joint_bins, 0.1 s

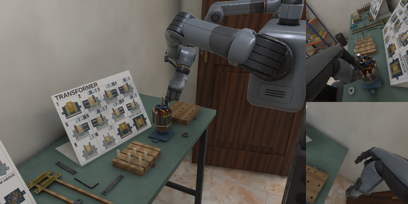R joints 116 117 -120 114 -96 50 -151, 499 -389 316, 0 0 -100, 99 -15 0, 50, tips 16 1 124, 28 91 126, 6 44 75, -13 40 66. L joints 105 6 -111 64 -75 94 2, 484 -52 169, 26 4 -97, 27 -96 4, 0, tips 16 -38 124, 24 -54 125, 6 -45 64, -14 -43 57. Torso joints 727. Base. Camera 16 1016 704, 41 -81 -42, -89 -46 0

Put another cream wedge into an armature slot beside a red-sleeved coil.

128 128 128 128 128 128 128 133 128 128 128 128 128 128 128 128 128 128 128 128 128 128 128 128 128 128 128 0 128 128 128 128 127 128 128 128 128 128 128 128 128 128 128 128
